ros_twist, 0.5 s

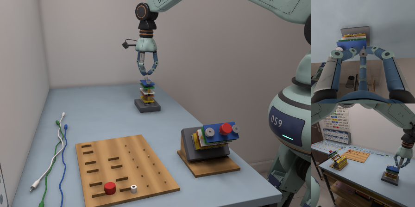R 422 -501 158, 4 1 -100, -58 -82 -3, 17, tips 0 -17 146, 14 8 147, -14 8 146. Base. Camera 708 654 405, -26 -91 -32, -96 28 0

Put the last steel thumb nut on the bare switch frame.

twist: {linear: {x: 0.001, y: 0.000, z: -0.023}, angular: {x: -0.11, y: -0.04, z: 0.00}}
gripper: {position: 0.002}
thumb: {thumb_x: 0.000, thumb_y: 0.000, thumb_z: 0.000}
index: {index_x: -0.001, index_y: 0.002, index_z: -0.001}
middle: {middle_x: 0.000, middle_y: 0.000, middle_z: 0.000}
cmd_vel: {linear: {x: 0.000, y: 0.000}, angular: {z: 0.000}}
